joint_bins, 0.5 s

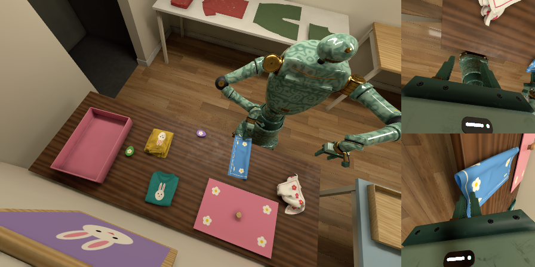R joints 51 58 -88 131 23 -88 21, 433 -229 11, 72 -2 -70, 70 8 71, 11. L joints 111 41 -99 101 133 -107 93, 498 195 210, -1 0 -100, 1 -100 0, 60. Torso joints 296. Base. Camera 1014 -423 1124, -42 -9 -90, -31 95 5

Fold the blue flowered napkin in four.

128 128 128 127 128 129 128 0 128 128 128 128 128 128 128 138 128 128 128 128
